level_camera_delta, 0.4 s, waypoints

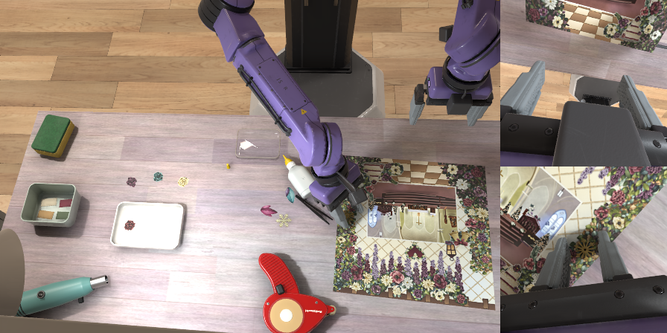R 113 973 348, 30 90 -32, -73 0 -68, 36. L 284 815 478, 0 100 0, -100 0 8, 94. Camera 993, -9 90 43, 100 10 0

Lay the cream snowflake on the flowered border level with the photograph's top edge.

R499487499500500500503 L500500500
